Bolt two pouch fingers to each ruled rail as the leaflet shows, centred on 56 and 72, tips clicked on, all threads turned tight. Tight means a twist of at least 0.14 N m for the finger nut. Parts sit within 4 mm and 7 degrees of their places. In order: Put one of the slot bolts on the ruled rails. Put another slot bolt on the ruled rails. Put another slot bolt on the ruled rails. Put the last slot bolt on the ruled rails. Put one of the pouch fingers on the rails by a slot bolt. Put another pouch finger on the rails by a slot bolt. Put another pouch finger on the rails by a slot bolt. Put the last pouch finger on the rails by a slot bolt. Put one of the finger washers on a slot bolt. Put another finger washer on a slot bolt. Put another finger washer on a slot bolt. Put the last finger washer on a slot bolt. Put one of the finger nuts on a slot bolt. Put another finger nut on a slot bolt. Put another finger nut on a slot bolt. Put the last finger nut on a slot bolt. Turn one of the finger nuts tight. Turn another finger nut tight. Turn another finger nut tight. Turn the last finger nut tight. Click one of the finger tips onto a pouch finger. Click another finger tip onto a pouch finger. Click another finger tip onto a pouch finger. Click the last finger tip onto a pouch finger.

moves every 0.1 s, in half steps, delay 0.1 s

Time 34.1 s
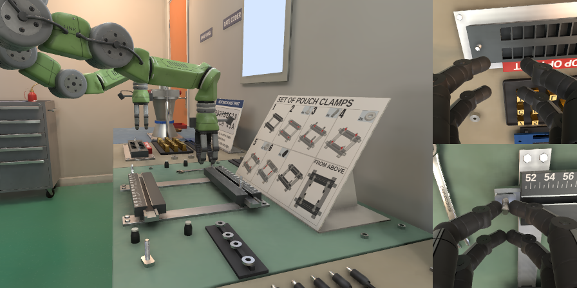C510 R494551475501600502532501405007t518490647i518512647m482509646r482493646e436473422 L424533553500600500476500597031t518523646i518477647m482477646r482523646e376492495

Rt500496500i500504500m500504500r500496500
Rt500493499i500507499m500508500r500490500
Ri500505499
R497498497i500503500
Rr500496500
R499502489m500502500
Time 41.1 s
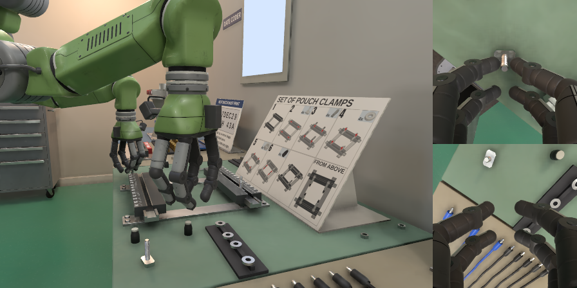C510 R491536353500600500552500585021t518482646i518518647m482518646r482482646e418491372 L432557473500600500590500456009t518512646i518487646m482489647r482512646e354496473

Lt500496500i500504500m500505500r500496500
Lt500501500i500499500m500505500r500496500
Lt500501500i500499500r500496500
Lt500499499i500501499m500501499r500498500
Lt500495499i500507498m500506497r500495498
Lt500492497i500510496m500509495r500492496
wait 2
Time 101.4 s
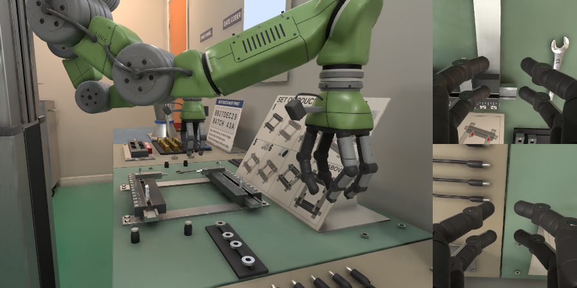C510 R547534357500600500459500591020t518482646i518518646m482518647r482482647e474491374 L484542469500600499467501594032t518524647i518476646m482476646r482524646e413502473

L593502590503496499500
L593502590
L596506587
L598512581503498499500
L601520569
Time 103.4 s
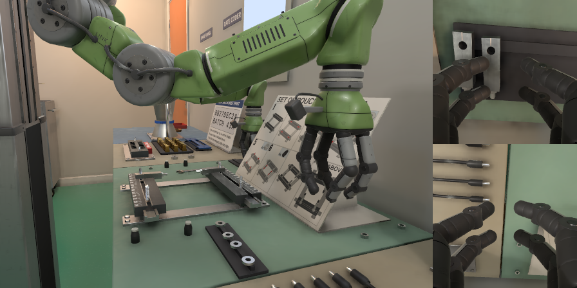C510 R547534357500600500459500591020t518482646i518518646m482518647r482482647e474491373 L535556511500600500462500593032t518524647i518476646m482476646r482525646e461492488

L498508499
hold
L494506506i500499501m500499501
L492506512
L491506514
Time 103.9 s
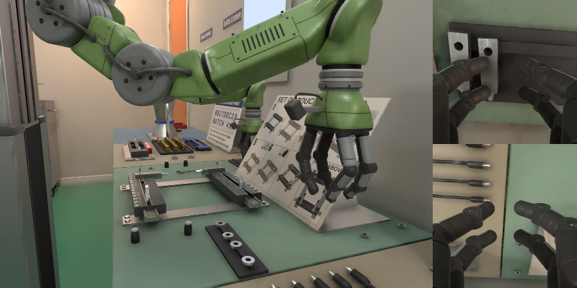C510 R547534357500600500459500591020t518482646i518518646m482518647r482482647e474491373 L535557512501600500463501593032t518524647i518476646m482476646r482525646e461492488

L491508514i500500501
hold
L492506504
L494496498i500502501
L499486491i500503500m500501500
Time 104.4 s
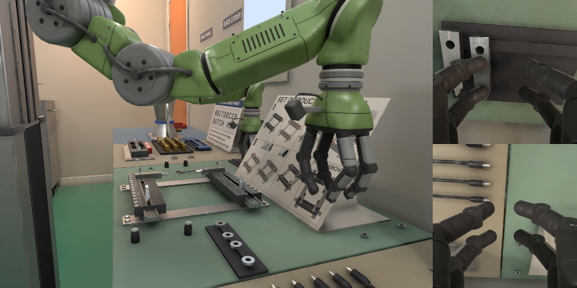C510 R547534357500600500459500591020t518482646i518518646m482518647r482482647e474492373 L535557514501600499463501593035t518524647i518473647m482474647r482525646e461492489

L505478480m500501500
L507478475
L505488480i500500499
hold
Li500499500
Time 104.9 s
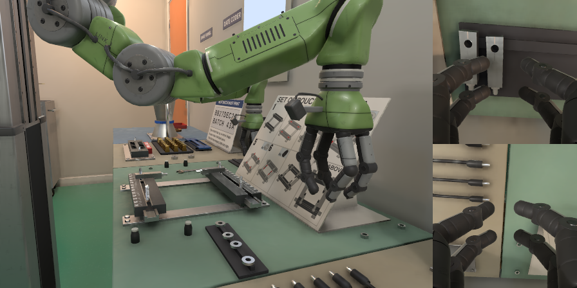C510 R547534357500600500459500591020t518482646i518518646m482518647r482482647e474492374 L536553510500600500463500593032t518524647i518476647m482476647r482525646e461492487

hold
hold
L499510496t500496500i500504500m500504500r500496500
L501520490t500494498i500508498m500509497r500492498
L499524491t500498500i500502500m500502500r500499500
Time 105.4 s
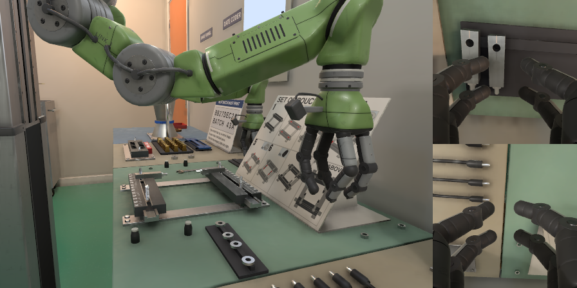C510 R547534357500600500459500591020t518482646i518518646m482518647r482482647e474491374 L536554509500600500462500593031t518523647i518476647m482476647r482524646e462492487

L499518497t500496499i500505499m500505499r500496499
L498510499t500490497i500514496m500514496r500487496
Lt500499500i500502500m500502500r500498500
Lt500504502i500496502m500495502r500504502
Lt500507502i500491503m500490503r500508503
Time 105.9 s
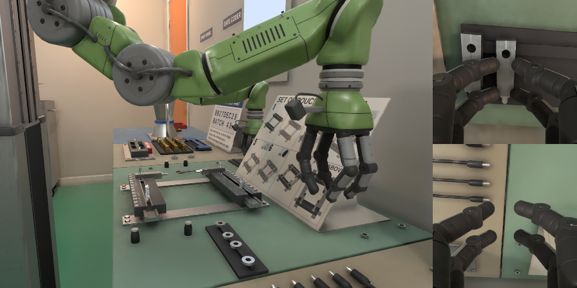C510 R547534357500600500459500591020t518482646i518518646m482518647r482482647e474491374 L536558508500600500462500593011t518514644i518487644m482487644r482514644e462492487

hold
Lt500501500i500498500m500498500r500502500
Li500499500
Lr500499500
L497498501
L495502507500498500500
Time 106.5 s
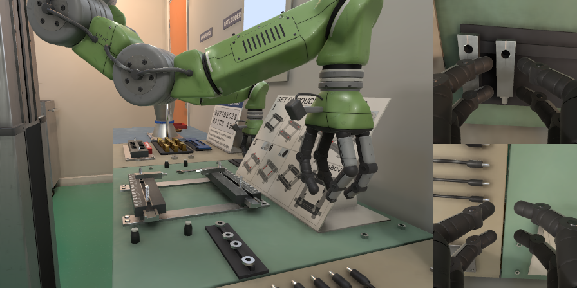C510 R547534357500600500459500591020t518482646i518518646m482518647r482482647e474491373 L536558508500600500462500593025t518520646i518479647m482479647r482521646e462492487

L494506511500496500500
L495506507
L498504499
L499502497
hold
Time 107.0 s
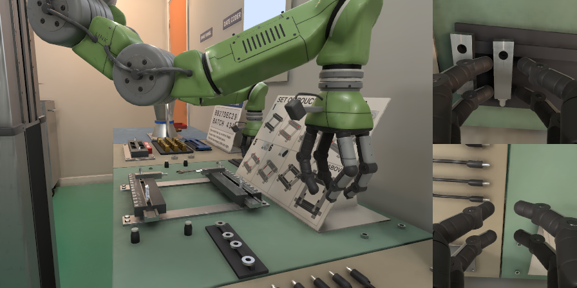C510 R547534357500600500459500591020t518482646i518518646m482518647r482482647e474491374 L536559509500600500461500592025t518520646i518479647m482479647r482520647e462492487

hold
hold
hold
Lt500495500i500505500m500505500r500495500
hold
Lt500495500i500505500m500505500r500495500
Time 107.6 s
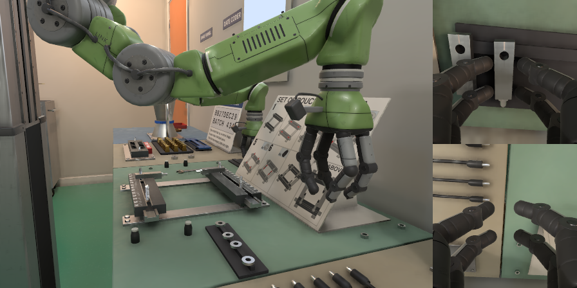C510 R547534357500600500459500591020t518482646i518518646m482518647r482482647e474491374 L536560509500600500461500592025t518520646i518479647m482479647r482520647e462492487

Lt500495500i500502500m500505500r500495500
Lt500495498i500508497m500507497r500493497
Lt500487494i500520491m500519491r500481491
Lt500480490i500531484m500530484r500470484
Lt500479489i500532483m500531483r500469483
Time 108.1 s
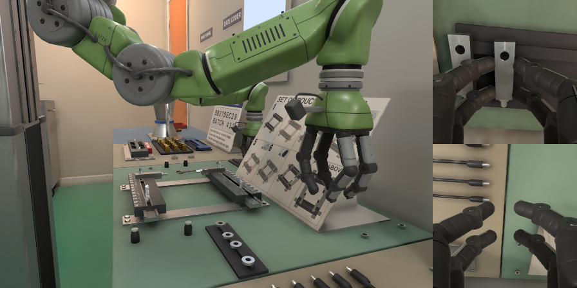C510 R547534357500600500459500591020t518482646i518518646m482518647r482482647e474492374 L536560509500600500461500592015t518515646i518483646m482484646r482515646e462492487

Lm500530484
hold
L496484501r500470484
L492458499
L469440498
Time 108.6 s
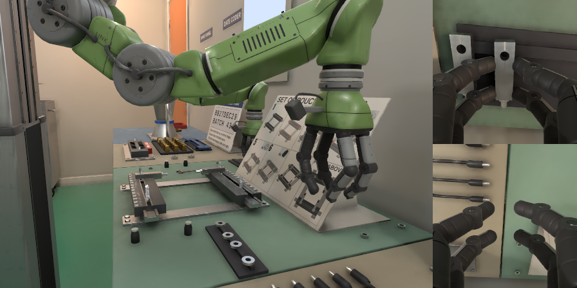C510 R547534357500600500459500591020t518482646i518518646m482518647r482482647e474492374 L536559509500600500461500592014t518514646i518484646m482485646r482514646e462492487

L430436494
L397440491
L388440488499502502500
L404450472499520502500
L434464447499544502500
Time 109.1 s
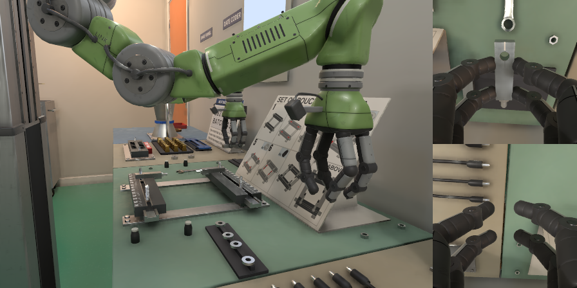C510 R547534357500600500459500591020t518482646i518518646m482518647r482482647e474491373 L518543507501600500461500592014t518514646i518484646m482485646r482514646e446498483

L464480428499564502500
L487492421499572502500
L500500422499572502500
L502500422499572502500
L500500422499572502500
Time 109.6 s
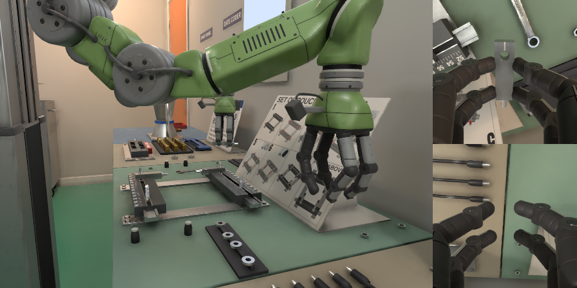C510 R547534357500600500459500591020t518482646i518518646m482518647r482482647e474491374 L509538488501600500520500598014t518514646i518484646m482485646r482514646e436498477

L498498423500572500500
L495498424498572499500
L494498426498572499500
L496500428500572500500
L493500430500572500500
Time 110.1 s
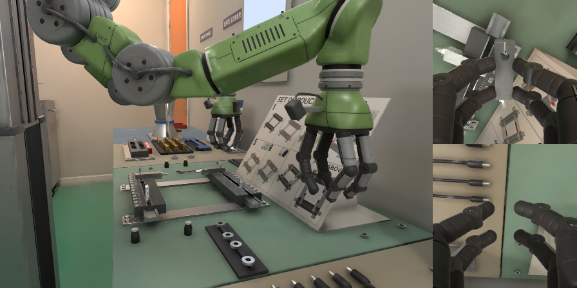C510 R547534357500600500459500591020t518482646i518518646m482518647r482482647e474491374 L509538468500600500576500565014t518514646i518484646m482485646r482514646e435496472

L493498430498572499500
L492498432498572499500
L494498434498572499500
L492498433500572500500
L492498433498570499500
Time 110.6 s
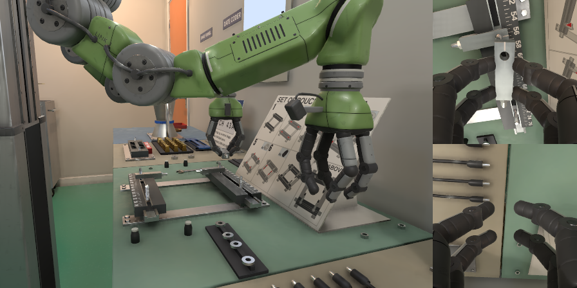C510 R547534357500600500459500591020t518482646i518518646m482518647r482482647e474491374 L508538449500600500600500505014t518514646i518484646m482485646r482514646e435494468

L492498438498570499500
L493498440500572500500
L493496440500572500500
L493498440498572499500
L493498442498572499500
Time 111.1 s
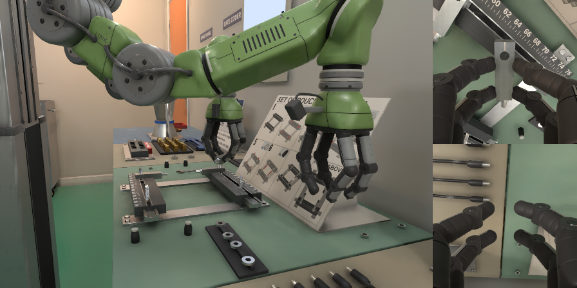C510 R547534357500600500459500591020t518482646i518518646m482518647r482482647e474491374 L507538433500600501582501443014t518514646i518484646m482485646r482514646e437492463

L496500446498570499500
L497508448498566499500
L498518457498556499500
L497530473500536500500
L496528488500518500500
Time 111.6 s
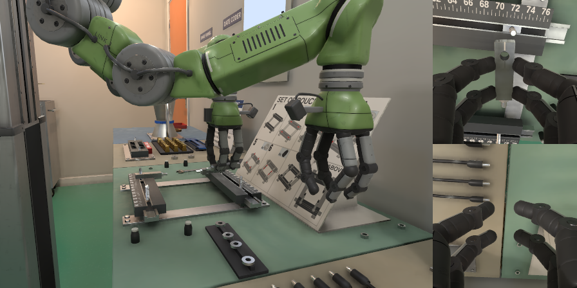C510 R547534357500600500459500591020t518482646i518518646m482518647r482482647e474491374 L506541419500600500538500407014t518514646i518484646m482485646r482514646e440490458

L497516497
hold
hold
hold
L497498501
hold
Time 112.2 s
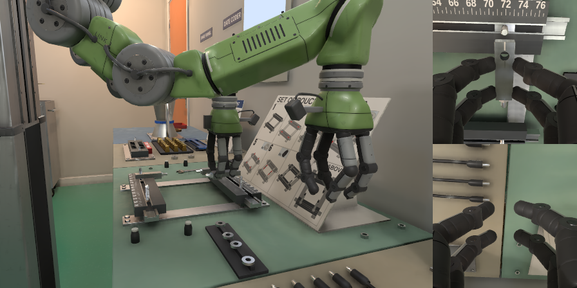C510 R547534357500600500459500591020t518482646i518518646m482518647r482482647e474491374 L506544418500600500533500406014t518514646i518484646m482485646r482514646e440491457

hold
L516498510499502497500
L531498515499502496500
L524498511
L507498505
hold
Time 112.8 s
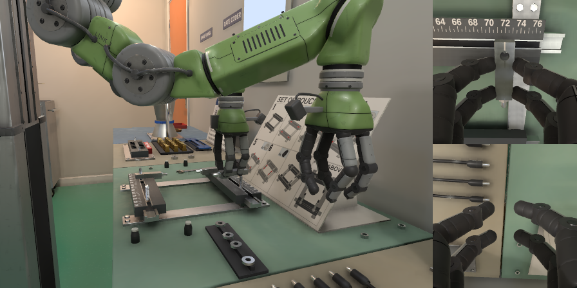C510 R547534357500600500459500591020t518482646i518518646m482518647r482482647e474491374 L511544420501600500533500405014t518514646i518484646m482485646r482514646e442490457

hold
hold
hold
L499504502
L499510502
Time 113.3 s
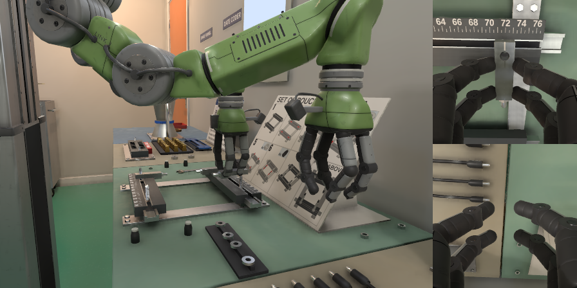C510 R547534357500600500459500591020t518482646i518518646m482518647r482482647e474491374 L511544420502600500533500405014t518514646i518484646m482485646r482514646e442490457

L497518501
L497520501
L497522501
L497522501
L497520501
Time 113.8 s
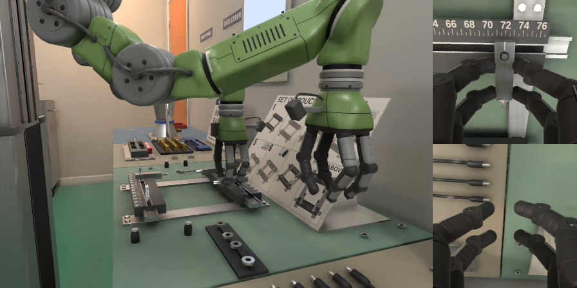C510 R547534357500600500459500591020t518482646i518518646m482518647r482482647e474491374 L511549420501600500533500405014t518514646i518484646m482485646r482514646e442492457

L497516501
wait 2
L497498501
hold
Lt500485493i500524489m500523490r500477489
Lt500495498i500509497m500508497r500492497
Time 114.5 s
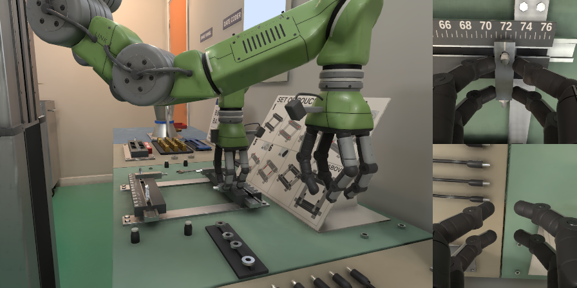C510 R547534357500600500459500591020t518482646i518518646m482518647r482482647e474491374 L511553420502600500533500405014t518514646i518484646m482485646r482514646e442493457

Lt500501500i500499500m500499500r500501500
Lt500501500m500499500r500501500
Lt500501500i500498500m500499500r500501500
Lt500502500i500498500m500498500r500502500
Lt500506500i500495500m500495500r500506500
Lt500512500i500490500m500489500r500512500
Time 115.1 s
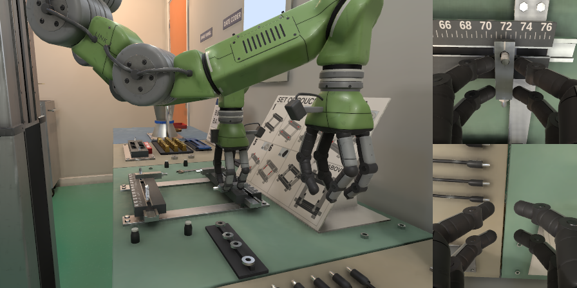C510 R547534357500600500459500591020t518482646i518518646m482518647r482482647e474491374 L511552420502600500533500405020t518517646i518481647m482482646r482517646e442493457

Lt500516500i500485500m500484500r500516500
Lt500517500i500482500m500482500r500518500
Lt500518500i500481500m500481500r500519500
Lt500513500i500486500m500486500r500514500
Lt500508500r500509500
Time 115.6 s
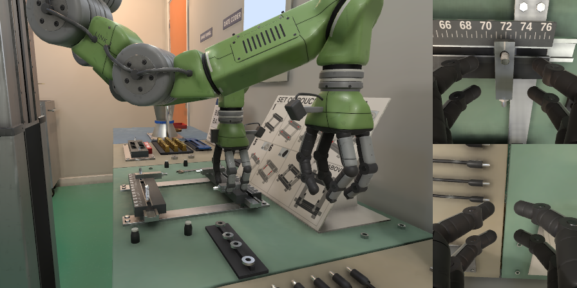C510 R547534357500600500459500591020t518482646i518518646m482518647r482482647e474491374 L511552420502600500533500405062t518539646i518461647m482461647r482538647e442493457

hold
hold
hold
L497496501
L497480501
L497460501
